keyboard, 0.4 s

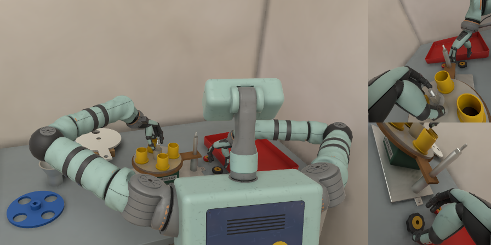R 166 762 1177, -1 100 0, -78 -1 63, 50, tips 13 8 104, 20 71 105, 5 71 105. L -62 667 1133, 33 93 -18, -47 0 -88, 25, tips 13 -13 104, 13 -65 105, 5 -36 62. Base. Camera 812, 2 45 89, 100 -5 0

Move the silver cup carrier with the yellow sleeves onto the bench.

L> f24 x1
